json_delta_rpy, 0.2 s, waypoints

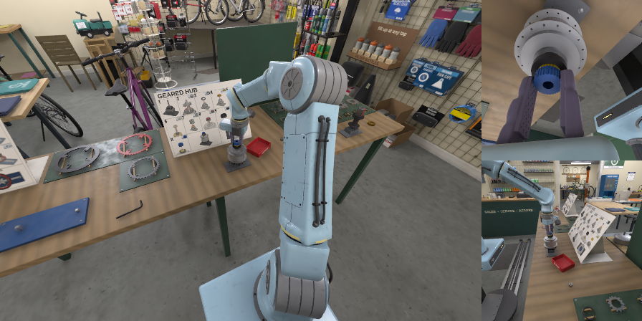R 571 -93 145, -1 0 -100, -70 -72 0, 26. Camera 15 151 641, 64 -29 -71, -41 -91 0

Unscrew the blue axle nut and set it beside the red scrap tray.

{"arm": {"position": {"x": 0.8, "y": -0.5, "z": 2.0}, "rotation": {"roll": 0.4, "pitch": -0.2, "yaw": 8.7}, "grip": 0.00}}
